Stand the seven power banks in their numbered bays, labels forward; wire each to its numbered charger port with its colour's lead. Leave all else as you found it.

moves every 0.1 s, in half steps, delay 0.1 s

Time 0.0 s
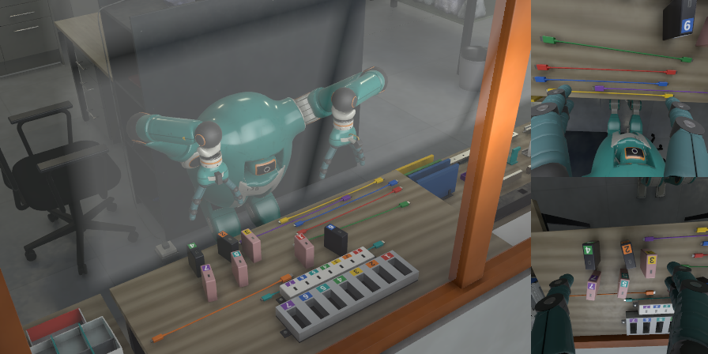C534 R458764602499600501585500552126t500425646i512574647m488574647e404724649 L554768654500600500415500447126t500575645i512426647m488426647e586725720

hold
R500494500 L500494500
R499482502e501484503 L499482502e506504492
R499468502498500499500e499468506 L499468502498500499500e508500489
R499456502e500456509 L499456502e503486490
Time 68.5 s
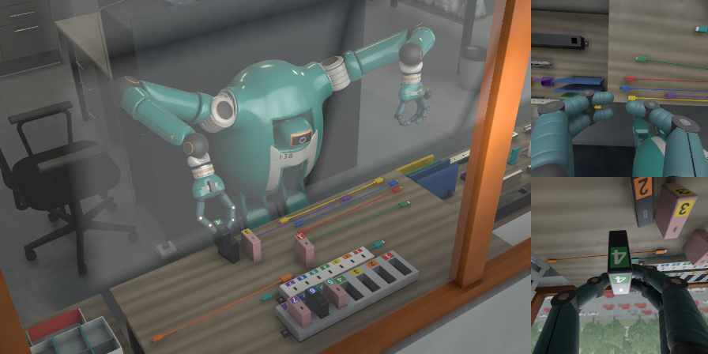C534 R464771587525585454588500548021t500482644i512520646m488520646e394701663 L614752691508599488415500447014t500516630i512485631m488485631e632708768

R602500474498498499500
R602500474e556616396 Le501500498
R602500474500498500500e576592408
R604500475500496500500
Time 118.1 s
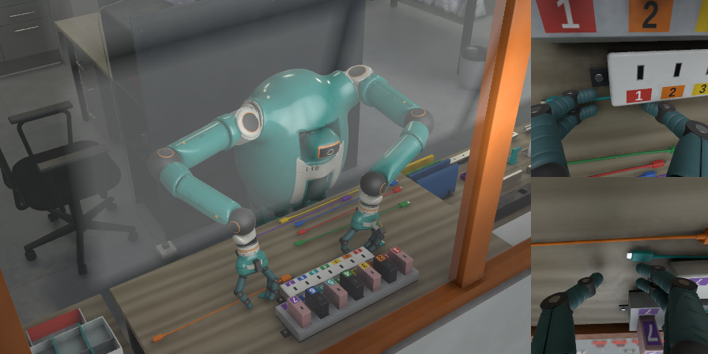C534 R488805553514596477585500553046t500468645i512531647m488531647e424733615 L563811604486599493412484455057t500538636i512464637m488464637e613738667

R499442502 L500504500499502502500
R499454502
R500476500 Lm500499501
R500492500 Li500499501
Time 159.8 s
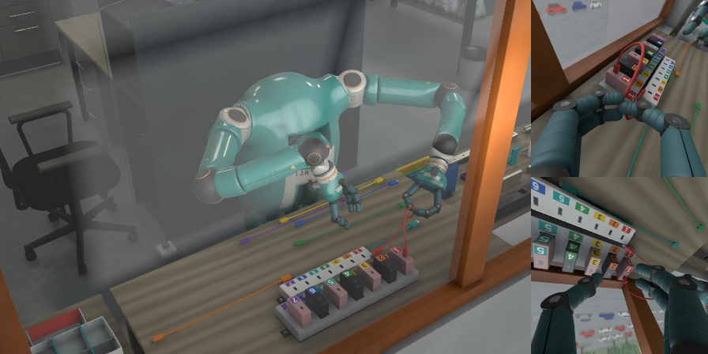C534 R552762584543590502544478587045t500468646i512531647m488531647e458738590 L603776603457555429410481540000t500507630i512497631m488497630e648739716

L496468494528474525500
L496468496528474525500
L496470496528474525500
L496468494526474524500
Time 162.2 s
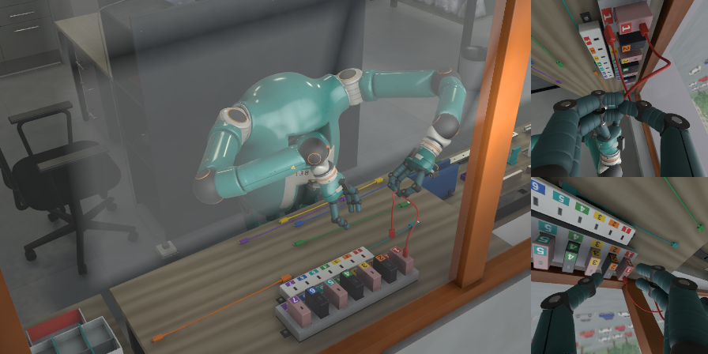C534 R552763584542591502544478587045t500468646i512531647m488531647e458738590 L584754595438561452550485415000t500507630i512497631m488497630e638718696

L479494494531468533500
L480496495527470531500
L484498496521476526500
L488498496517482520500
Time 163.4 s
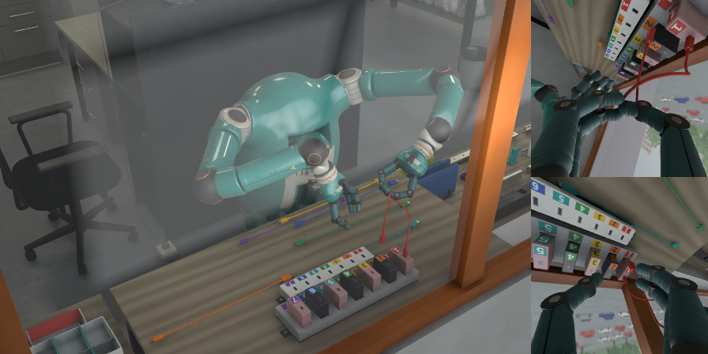C534 R552763584542591502544478587045t500468646i512531647m488531647e458738590 L578752594434554448573529437000t500507630i512497631m488497630e637716695

hold
hold
hold
hold
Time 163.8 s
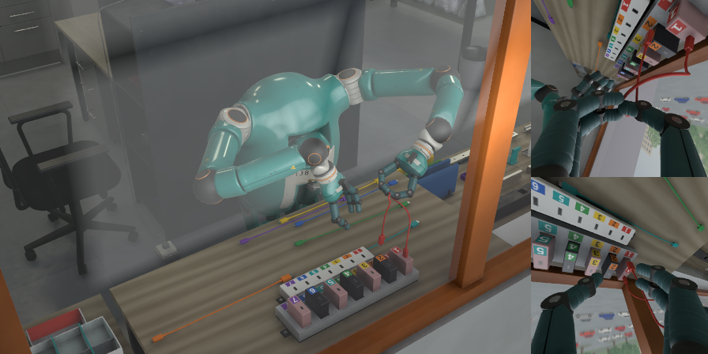C534 R552763584542591502544478587045t500468646i512531647m488531647e458738590 L578752594434554448573529437000t500507630i512497631m488497630e637716695

hold
hold
hold
R503504499500496500500
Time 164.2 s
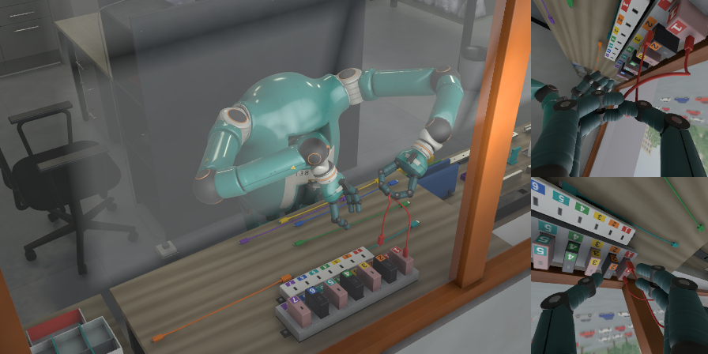C534 R552763584542591502544478587045t500468646i512531647m488531647e458738590 L578752594434554448573529437000t500507630i512497631m488497630e637716695

R507508499502492501500
R515516496503484499500
R522522495503476499500
R527528495504470500500
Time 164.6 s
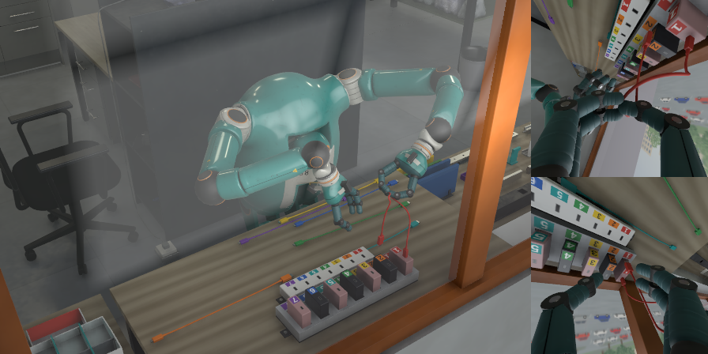C534 R554765584542590507536476590045t500468646i512531647m488531647e461740589 L578752594434554448573529437000t500507630i512497631m488497630e637716695

R530530495504466500500
R530532493504466500500
R532532494505466498500
R533532496504468497500
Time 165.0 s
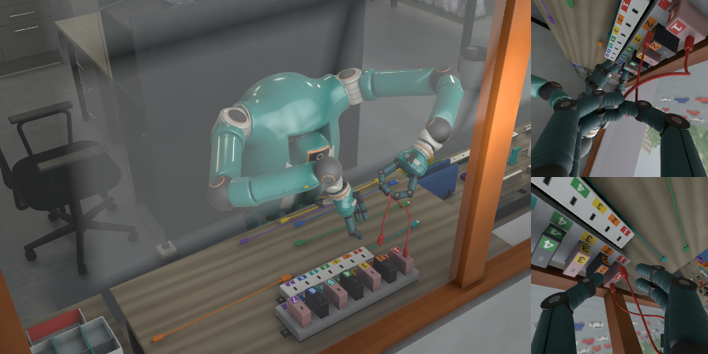C534 R559771583539590519515473595045t500468646i512531647m488531647e468744589 L578752594434554448573529437000t500507630i512497631m488497630e637716695

R534532499503472499500
R535532506502478501500
R537530512502486501500
R537528516500494500500
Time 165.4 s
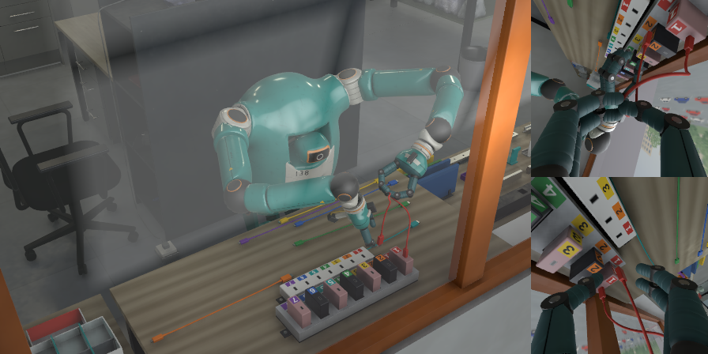C534 R567778583535589530494470595045t500468646i512531647m488531647e479747590 L578752594434554448573529437000t500507630i512497631m488497630e637716695

R531522518
R522516513
R514510507
hold
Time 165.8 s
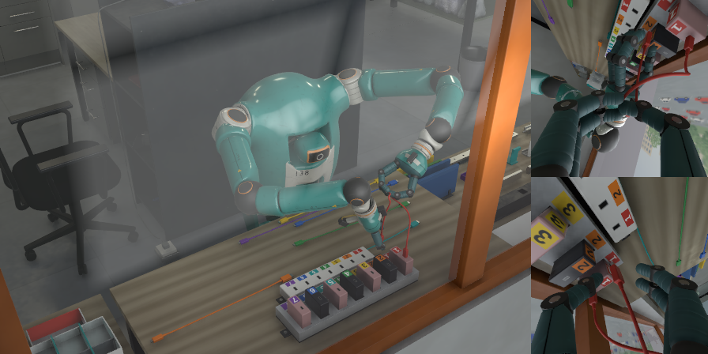C534 R574783587534589531491470595045t500468646i512531647m488531647e485749591 L578752594434554448573529437000t500507630i512497631m488497630e637716695

hold
hold
R500500500
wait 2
R498500499500496500500t500509500i500491500m500491500
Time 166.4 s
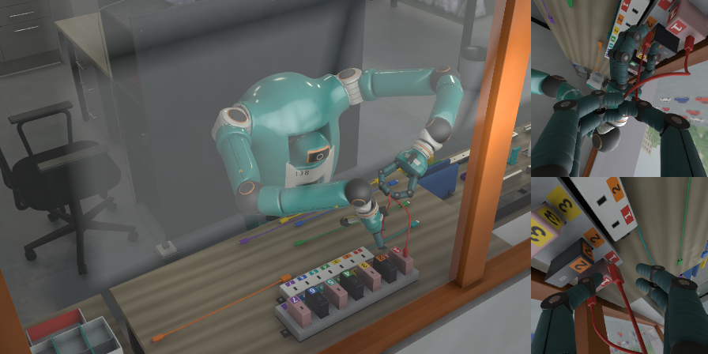C534 R575784587534589531491470595045t500468646i512531647m488531647e486750592 L578752594434554448573529437000t500507630i512497631m488497630e637716695

R496498498498494499500t500512500i500488500m500488500
R497496496498494499500t500503500i500498500m500498500
R497496496498494499500t500512496i500491497m500491497
Rt500504500i500496500m500496500
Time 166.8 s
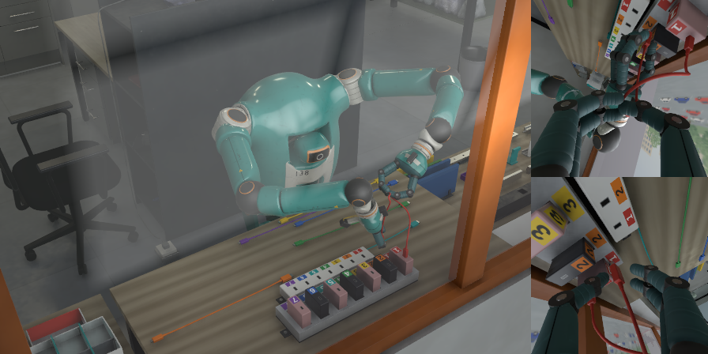C534 R574783587533589532487471595029t500477645i512523646m488523646e486749592 L578752594434554448573529437000t500507630i512497631m488497630e637716695

Rt500512497i500490498m500490498
Rt500520492i500484495m500484495
Rt500502501i500497501m500497501
Rt500498503i500500502m500500502
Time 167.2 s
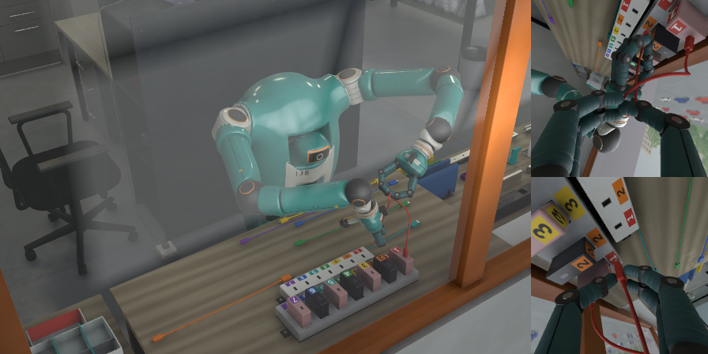C534 R574783587533589532486471595002t500492641i512512644m488511643e486749592 L578752594434554448573529437000t500507630i512497631m488497630e637716695

Rt500491504i500505502m500501503
Rm500497501
Rm500496500
Rm500495500
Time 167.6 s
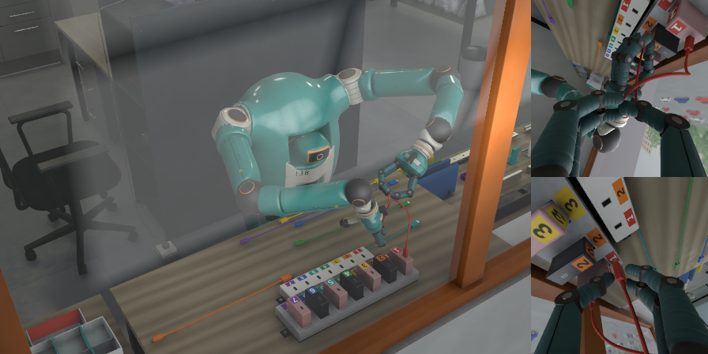C534 R574783587533589532486471595013t500484645i512517647m488511647e486749592 L578752594434554448573529437000t500507630i512497631m488497630e637716695

Rm500495500
Rm500495500
Rt500510496i500492497m500493496
Rt500526487i500479491m500482490
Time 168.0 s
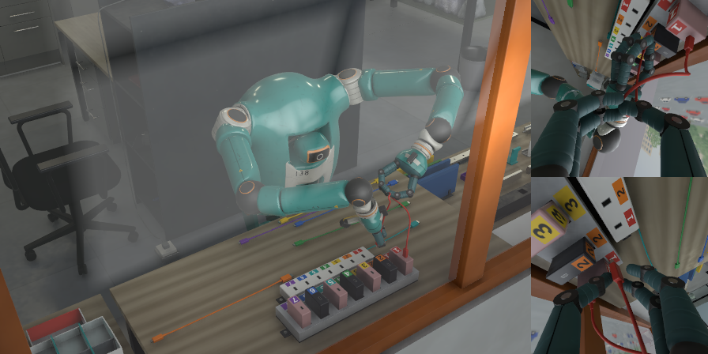C534 R574783587533589532486471595009t500485645i512516646m488505646e486749592 L578752594434554448573529437000t500507630i512497631m488497630e637716695

Rt500503501i500496501m500499501
Rt500497502i500501501m500503502
Rt500511495i500488495m500492496
Rt500527482i500476487m500479487
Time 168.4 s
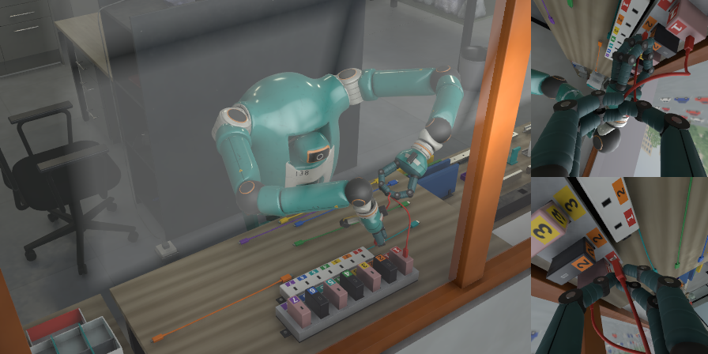C534 R574783587533589532486471595001t500490644i512512646m488502645e486749592 L578752594434554448573529437000t500507630i512497631m488497630e637716695

Rt500531476i500473484m500475483
Rt500530478i500471484m500477484
Ri500472485m500479486
hold
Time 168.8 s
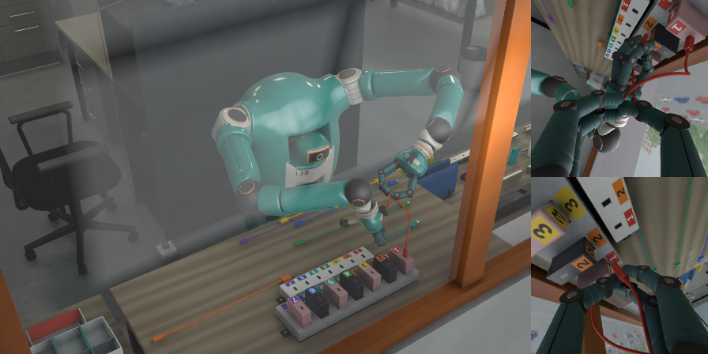C534 R574783587533589532486471595000t500496640i512512645m488495641e486749592 L578752594434554448573529437000t500507630i512497631m488497630e637716695

Ri500471484
Rt500527481
Lt500488491
Lt500495494i500503496m500501497
Lt500509498i500488499m500487500
Lt500518500i500478500m500478501
Lt500521503i500477502m500476502
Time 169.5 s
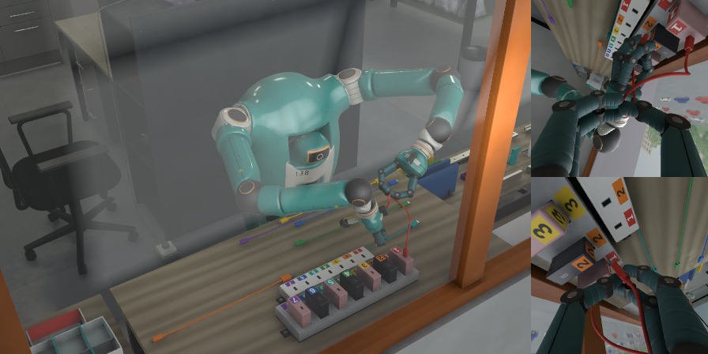C534 R574783587533589532486471595000t500496640i512512645m488493641e486749592 L578752594434554448573529437000t500508628i512496629m488496629e637716695

Lm500485501
Lt500506501i500494500m500494500
hold
Lt500500499
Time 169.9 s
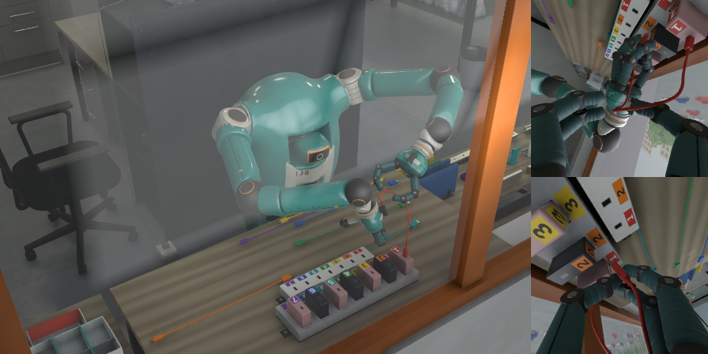C534 R574783587533589532486471595000t500496640i512512645m488493641e486749592 L578752594434554448573529437037t500528630i512474631m488474631e637716695

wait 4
Lt500499500
hold
L502500501
L503498504
R500502500503506499500 L509490509
R497502501503514499500e484500496 L519482516
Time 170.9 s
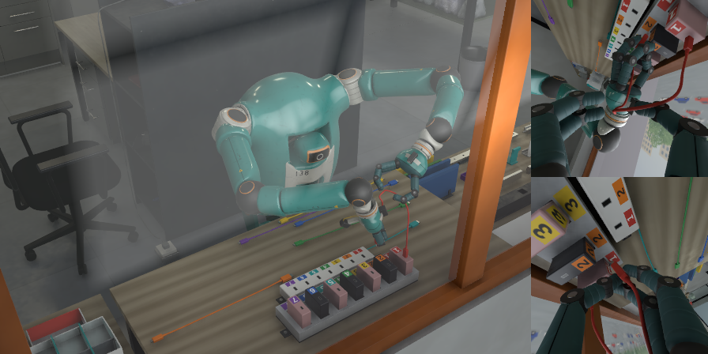C534 R574783587533589532486471595000t500496640i512512645m488493641e486749592 L578752594434554448573529437036t500527629i512474630m488474631e638716696

R492504503504526500500 L529476523
R488506505507538499500 L534472530499504497500
R486508506507546499500 L533472532497512492500
R487508505507548499500 L525478530495522487500
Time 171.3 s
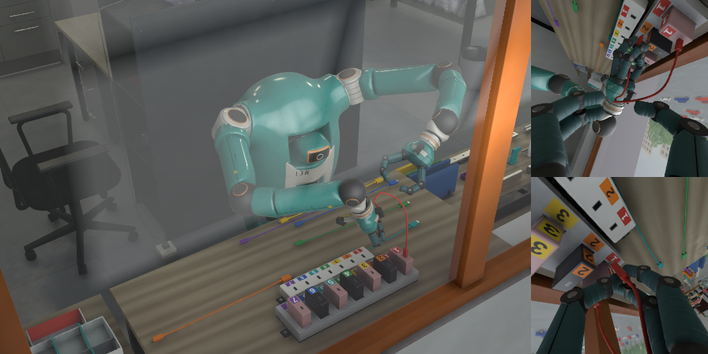C534 R573784587539588528505468595000t500496640i512512645m488493641e480751591 L584747599434555449572528437036t500527629i512474630m488474631e640714701

R488508505507550499500 L514486531493534479500
R487510507510552498500 L505494530491544473500e490490484
R486508506510552498500 L501496530490550471500e484484474
R486508506509552500500 L498498530489554468500
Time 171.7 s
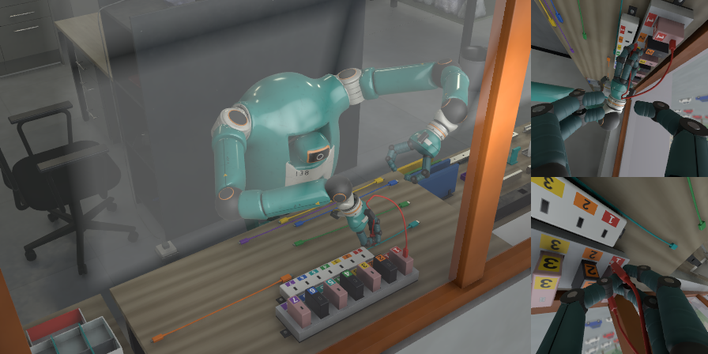C534 R570786588549586514543462582000t500496640i512512645m488493641e468754591 L587744607432564465554512417036t500527629i512474630m488474631e639712700

R487508507509552500500 L497498532489554468500
R487508507508552497500 L496498531488552470500
R487510507508552497500e479500501 L497500530489552468500
R487510507509550500500 L497500530491550469500
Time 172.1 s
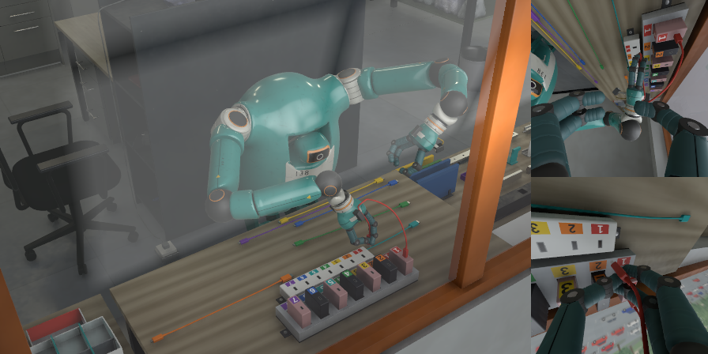C534 R567788589552585500568458560000t500496640i512512645m488493641e464755591 L587744614437576483522496403036t500527629i512474630m488474631e636710696

R487508507509550500500 L496498527492546471500
R487510507510552498500 L496498525492540476500
R490512506508548497500 L498498517493528483500
R490514506507542499500 L499500511496516489500
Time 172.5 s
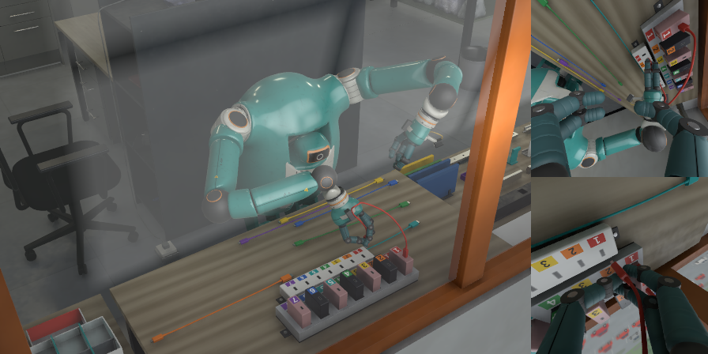C534 R564790591550585486585455528000t500496640i512512645m488493641e462756591 L587744620451587497486489402036t500527629i512474630m488474631e632706693

R494518504506530501500 L500500504498508495500
R496524503504520500500 L500500500
R499522502
R500514500500502500500
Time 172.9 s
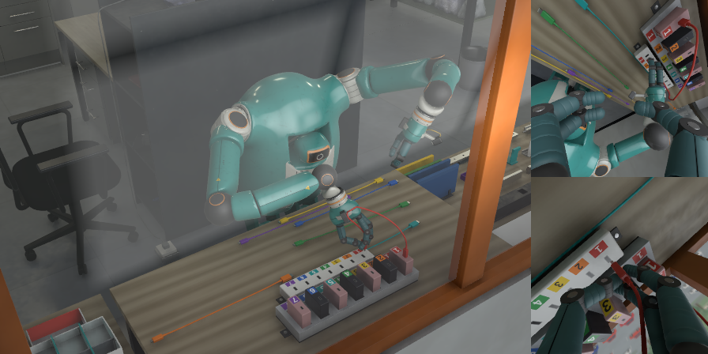C534 R563794591546586477588454504000t500496640i512512646m488493641e464759592 L587744622456590499477487404036t500527629i512474630m488474631e632705693

R500506500
R500502500
hold
hold
R500500500
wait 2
R501502498499500502500
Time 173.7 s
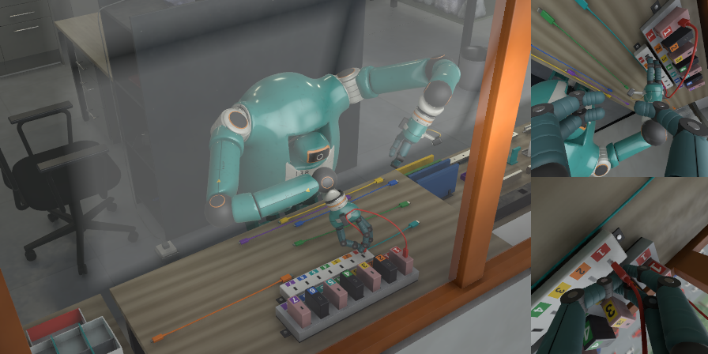C534 R563796591546586477589454503000t500496640i512512646m488493641e463760592 L587744621456590499477487403036t500527629i512474630m488474631e632705693

R499506497
R500508496501498503500
R500510496501498503500
R501508498
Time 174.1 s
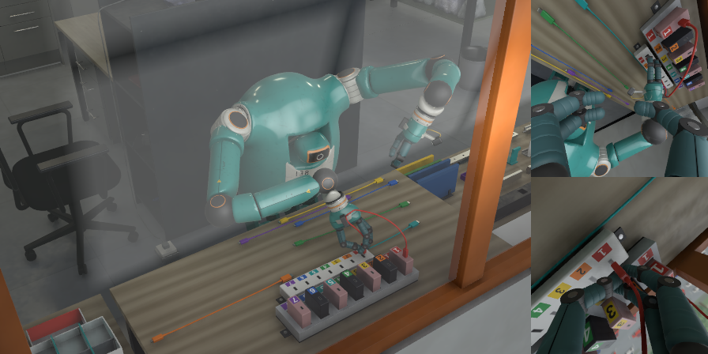C534 R562797591545586477589455504000t500496640i512512646m488493641e464760592 L587744621456590499477487403036t500527629i512474630m488474631e632705693

R500508500499500502500
R500508500
R500508500
hold
